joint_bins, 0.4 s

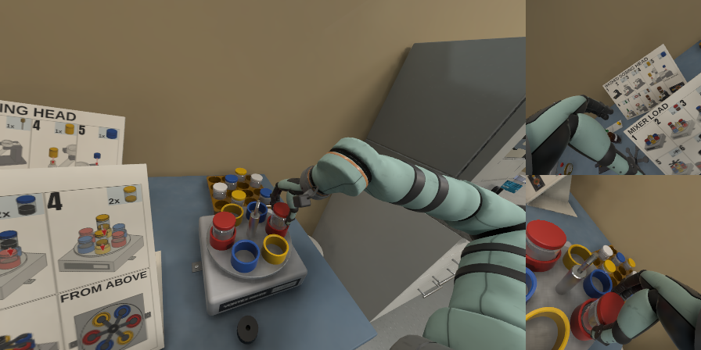R joints 144 117 -105 139 -125 91 -148, 440 -329 142, -1 0 -100, 99 -13 -1, 39, tips 13 9 105, 18 61 105, 3 61 105. L joints 156 79 -73 83 160 -146 98, 457 265 455, 0 0 -100, -100 0 0, 81, tips 13 10 103, 18 -89 104, 3 -90 105. Torso joints 112. Base. Head -38 15. Camera 239 -58 416, 64 -59 -49, -58 -79 19

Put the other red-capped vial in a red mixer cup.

122 129 125 131 124 120 134 74 128 127 128 128 129 128 128 128 128 128 128 128 128 128 128 128 255 128 128 128 128 128 128 128 128 128 128 128 128 128 128 128
